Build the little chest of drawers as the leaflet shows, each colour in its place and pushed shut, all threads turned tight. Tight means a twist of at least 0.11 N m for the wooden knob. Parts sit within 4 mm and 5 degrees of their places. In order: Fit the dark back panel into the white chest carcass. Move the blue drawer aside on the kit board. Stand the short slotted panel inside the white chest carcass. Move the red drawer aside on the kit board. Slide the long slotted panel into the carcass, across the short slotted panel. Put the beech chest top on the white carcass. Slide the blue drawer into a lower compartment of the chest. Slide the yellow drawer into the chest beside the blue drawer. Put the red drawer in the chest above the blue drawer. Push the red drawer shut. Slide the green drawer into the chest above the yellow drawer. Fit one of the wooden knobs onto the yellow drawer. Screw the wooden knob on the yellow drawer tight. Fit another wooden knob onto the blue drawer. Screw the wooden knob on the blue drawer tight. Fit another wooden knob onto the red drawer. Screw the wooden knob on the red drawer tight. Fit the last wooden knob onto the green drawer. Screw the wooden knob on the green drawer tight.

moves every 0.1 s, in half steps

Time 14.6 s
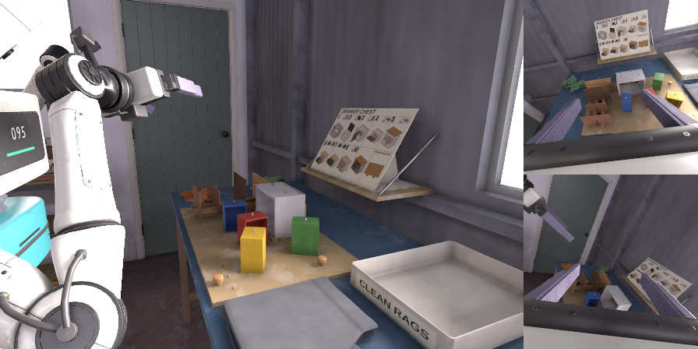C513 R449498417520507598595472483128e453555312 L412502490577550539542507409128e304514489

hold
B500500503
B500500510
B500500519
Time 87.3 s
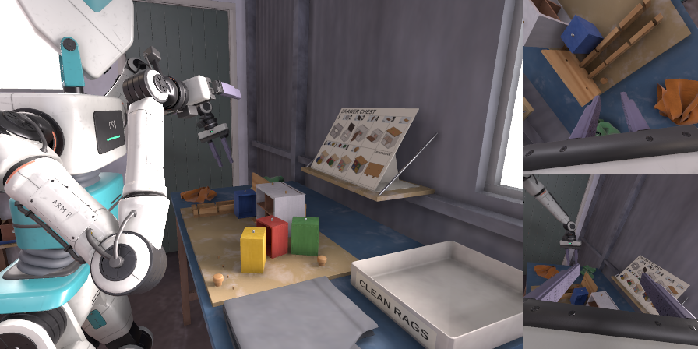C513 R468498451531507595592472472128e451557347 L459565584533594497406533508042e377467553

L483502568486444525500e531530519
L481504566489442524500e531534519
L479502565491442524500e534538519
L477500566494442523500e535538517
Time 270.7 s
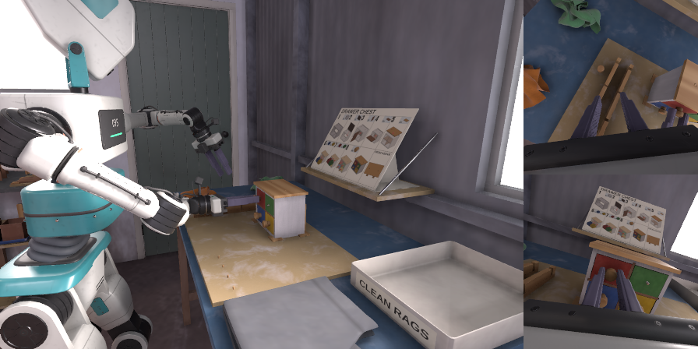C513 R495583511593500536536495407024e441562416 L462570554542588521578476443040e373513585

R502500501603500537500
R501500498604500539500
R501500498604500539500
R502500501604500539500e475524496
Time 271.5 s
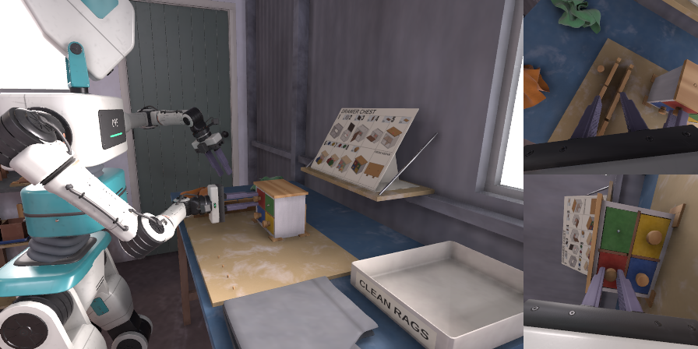C513 R495583511593500536497600507024e428575413 L462570554542588521578476443040e373513585

R502500501603500537500
R502500501597500535500
R502500501563498524500
R502500501525498510510
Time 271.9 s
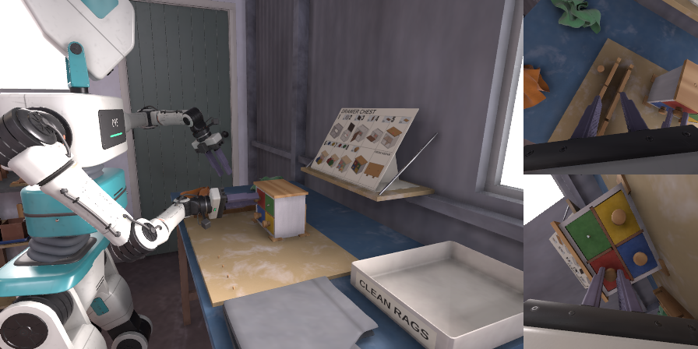C513 R495583511593500536477577560024e424578413 L462570554542588521578476443040e373513585

R502500501505500504508
R500500500497500500500
R500500500496500499500
R500502500488500496500
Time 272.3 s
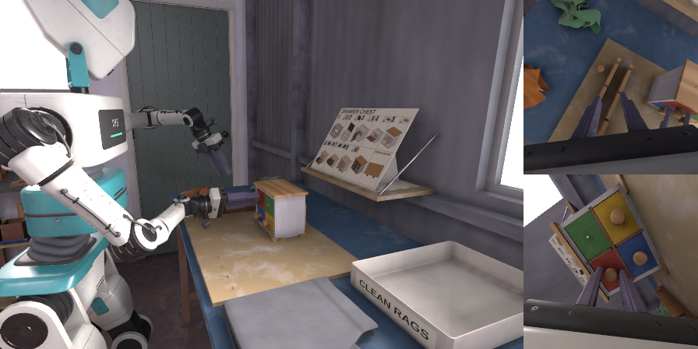C513 R495583511593500536477578559034e424578413 L462570554542588521578476443040e373513585

R500502500451500482500
R500500500412500467500e527482498
R500500500396500461500
R500500500393500462500
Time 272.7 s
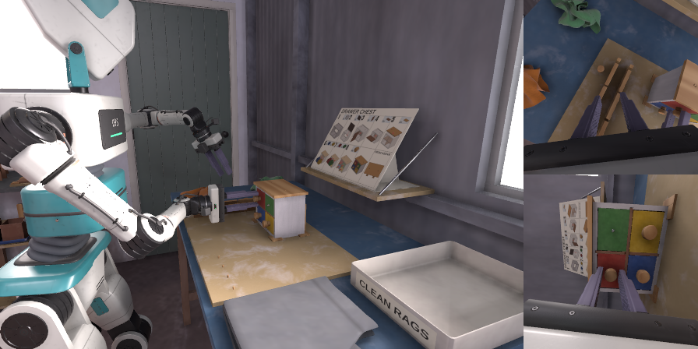C513 R495584511593500535500600499032e428575413 L462570554542588521578476443040e373513585

R499500502391500460500
R499500502391500460500e533472503
R500500500391500460500
R500498500392500459500
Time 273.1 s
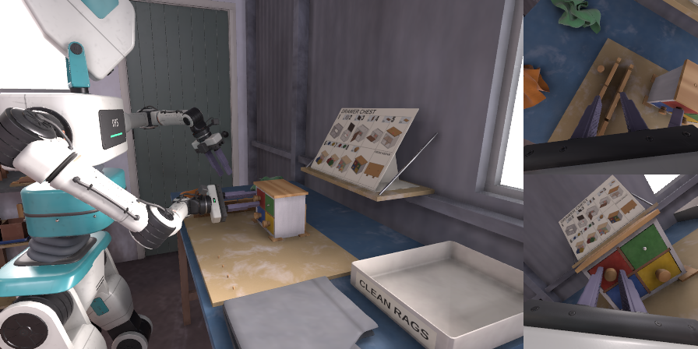C513 R495583511594500535528562427032e435570414 L462570554542588521578476443040e373513585

R499500502394500460500
R499500502393500462500e527466511
R500500500391500460500
R502500501391500460500
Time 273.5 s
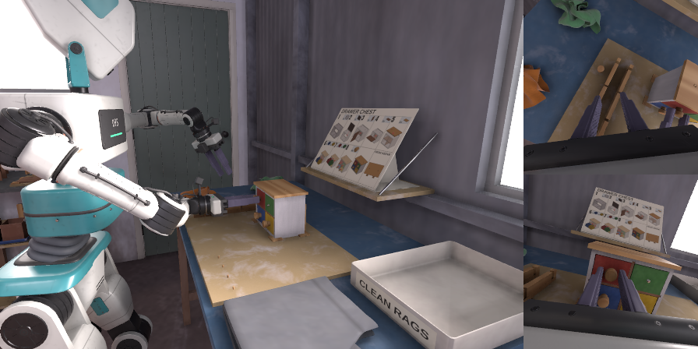C513 R495583511594500535535479409032e440563416 L462570554542588521578476443040e373513585

R502500501393500462500
R500500500393500462500
R499500502393500462500e521456522
R500500500391500460500
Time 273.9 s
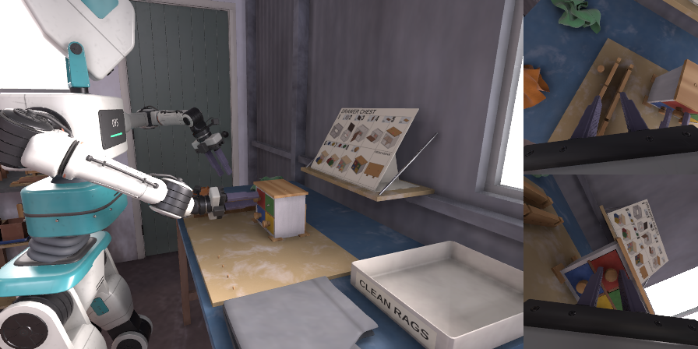C513 R495583512593500536520417448032e445554419 L462570554542588521578476443040e373513585

R500500500391500460500
R500502500402500463488
R500500500439500477500
hold
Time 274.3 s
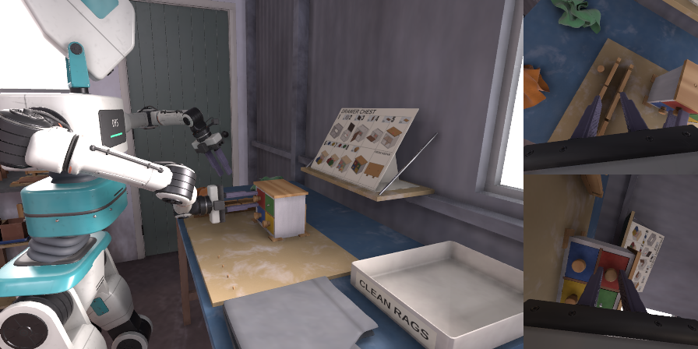C513 R495583511593499536494401513027e447547424 L462570554542588521578476443040e373513585

R500500500497500500500
hold
hold
R499502502500500500495
hold
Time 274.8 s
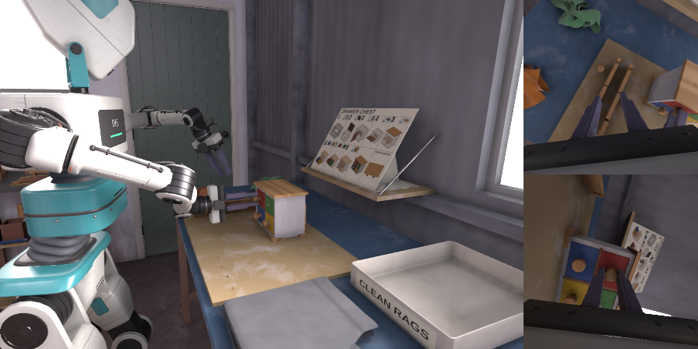C513 R495583511593499536494401513024e447547424 L462570554542588521578476443040e373513585

R500500500
hold
hold
R500500500546500519500
R500500500592500534500
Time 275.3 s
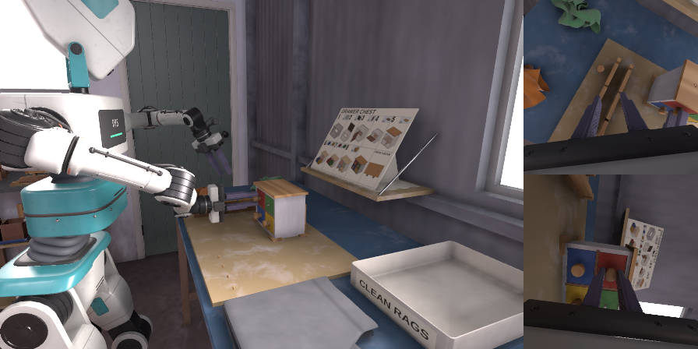C513 R495583512593500536504401489024e447548423 L462570554542588521578476443040e373513585

R500500500606500540500
R500500500606500540500
R500500500608500541500e484536482
R500500500609500540500
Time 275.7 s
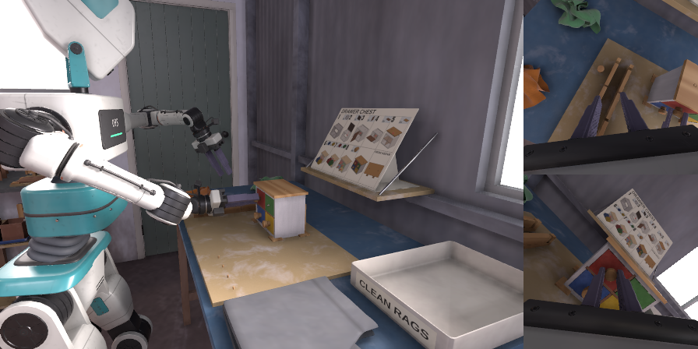C513 R495583511594501535528437428024e443557418 L462570554542588521578476443040e373513585

R502500501607500538500
R501500498607500538500
R501500498609500540500e479532488
R501500498609500540500
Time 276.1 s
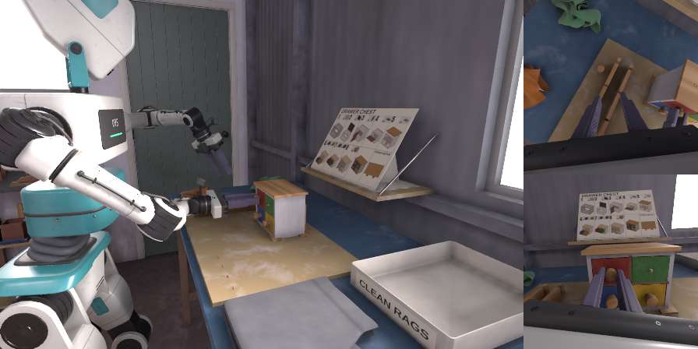C513 R495583511593500536534530411024e438565415 L462570554542588521578476443040e373513585

R500500500609500540500
R500500500608500541500
R500500500606500540500e474524497
R502500501607500538500
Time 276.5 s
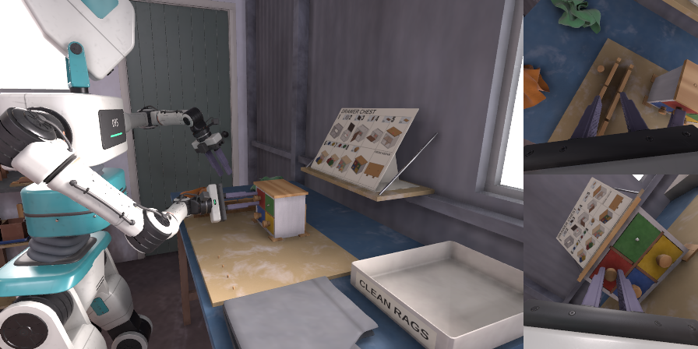C513 R495583511593500536517588455024e432572413 L462570554542588521578476443040e373513585

R502500501609500540500
R500500500608500541500
R500502500608500541500e476516501
R500502500602500539500
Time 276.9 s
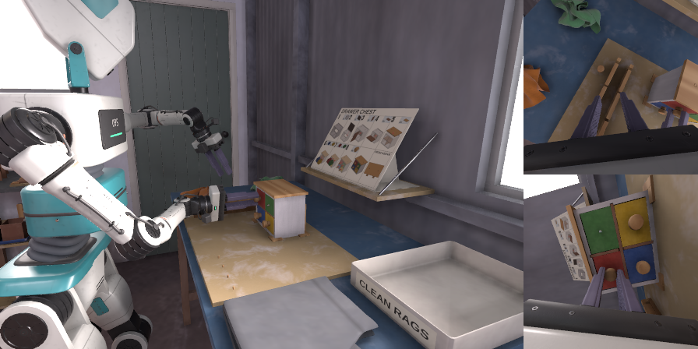C513 R495583511593500536487593535024e426577413 L462570554542588521578476443040e373513585

R500500500564500525500
R500500500525500510510
R500500500506500502509
R500502500497500500500
